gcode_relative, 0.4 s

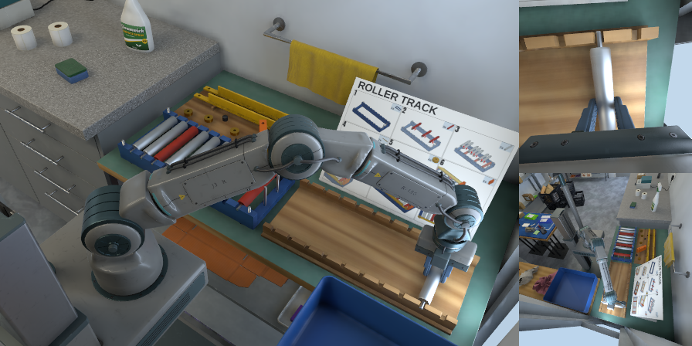R 454 -565 36, 2 -7 -100, 2 -100 7, 27. Base. Camera -247 -539 912, 59 39 -70, 56 -83 1

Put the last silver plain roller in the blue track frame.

G91 G1 X0.1 Y0.5 Z16.5 A0.0 B0.0 C0.0 S0.0
